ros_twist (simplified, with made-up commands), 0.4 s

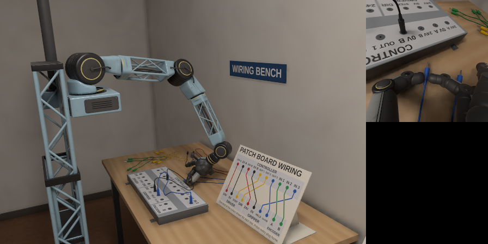R 544 66 9, -55 49 -67, 55 82 14, 6, tips 0 -17 156, 30 117 163, 0 12 157, -30 121 160. Base. Camera -149 -1488 765, 39 89 -24, 91 -41 -5

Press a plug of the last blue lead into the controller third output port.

twist: {linear: {x: 0.001, y: 0.001, z: 0.015}, angular: {x: 0.00, y: 0.00, z: 0.00}}
gripper: {position: 0.000}
thumb: {thumb_x: 0.000, thumb_y: 0.007, thumb_z: -0.001}
index: {index_x: 0.000, index_y: -0.024, index_z: 0.016}
middle: {middle_x: 0.000, middle_y: -0.006, middle_z: -0.001}
ring: {ring_x: 0.000, ring_y: -0.008, ring_z: 0.006}
cmd_vel: {linear: {x: 0.000, y: 0.000}, angular: {z: 0.000}}
